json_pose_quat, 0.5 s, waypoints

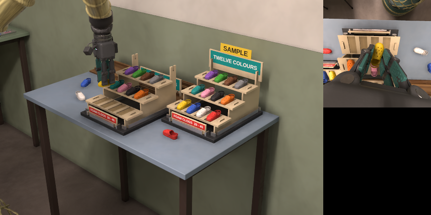R 587 -259 160, 1 -1 -100, 17 99 -1, 26. Base. Camera -283 -1617 793, 58 69 -43, 76 -65 -2
{"arm": {"position": [0.587, -0.259, 0.160], "rotation": [0.003, 0.084, 0.996, -0.004], "gripper": 0.026}, "base": [0.000, 0.000, 0.000]}

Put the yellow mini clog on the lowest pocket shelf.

{"arm": {"position": [0.578, -0.223, 0.108], "rotation": [0.003, -0.047, 0.999, 0.000], "gripper": 0.023}}
